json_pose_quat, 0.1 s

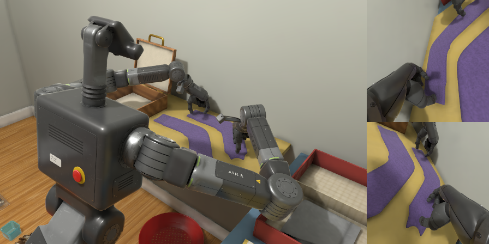R 518 -237 26, 0 0 -100, 81 59 0, 29, tips 15 16 124, 16 77 125, 6 43 74, -10 40 66, -22 39 60. L 649 24 27, 11 9 -99, -57 82 0, 29, tips 15 -16 124, 16 -77 125, 6 -43 74, -10 -40 67, -22 -39 60. Base. Camera -426 -638 733, 70 49 -52, 59 -81 3
{"right": {"position": [0.518, -0.237, 0.026], "rotation": [0.001, 0.455, 0.891, 0.000], "gripper": 0.029, "thumb": [0.015, 0.016, 0.124], "index": [0.016, 0.077, 0.125], "middle": [0.006, 0.043, 0.074], "ring": [-0.010, 0.040, 0.066], "little": [-0.022, 0.039, 0.060]}, "left": {"position": [0.649, 0.024, 0.027], "rotation": [0.068, -0.300, 0.951, 0.023], "gripper": 0.029, "thumb": [0.015, -0.016, 0.124], "index": [0.016, -0.077, 0.125], "middle": [0.006, -0.043, 0.074], "ring": [-0.010, -0.040, 0.067], "little": [-0.022, -0.039, 0.060]}, "base": [0.000, 0.000, 0.000]}

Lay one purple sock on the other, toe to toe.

{"right": {"position": [0.517, -0.239, 0.013], "rotation": [0.001, 0.455, 0.890, 0.000], "ring": [-0.010, 0.040, 0.065], "little": [-0.021, 0.039, 0.060]}, "left": {"position": [0.648, 0.024, 0.013], "little": [-0.021, -0.039, 0.060]}}
